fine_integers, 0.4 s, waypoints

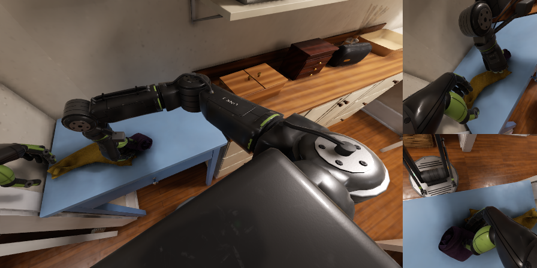R 432 67 165, 33 -50 -80, -44 67 -60, 24, tips 15 27 125, 21 65 126, 4 65 125, -13 65 122, -28 67 110. L 403 267 285, 0 1 -100, -84 54 0, 41, tips 15 -19 124, 21 -75 125, 4 -74 125, -13 -75 122, -28 -77 109. Base. Camera 81 -35 641, 46 -29 -84, -53 -85 0
43216,6657,16501,-8029,27050,-8945,2368,1466,2661,12469,2112,6509,12623,428,6547,12528,-1279,6465,12180,-2829,6706,11019,40255,26723,28479,-15087,27518,79,4074,1514,-1881,12430,2117,-7485,12489,438,-7425,12548,-1276,-7503,12196,-2795,-7671,10940,0,0,0

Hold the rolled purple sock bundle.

43216,6657,19001,-8453,28600,-5381,2847,1513,2449,12419,2116,6858,12510,402,6902,12477,-1241,6900,12185,-2754,7054,10953,40255,26701,28485,-15081,27508,83,4078,1491,-1813,12412,2084,-7474,12476,456,-7439,12543,-1274,-7508,12192,-2793,-7775,10971,53,-10,8
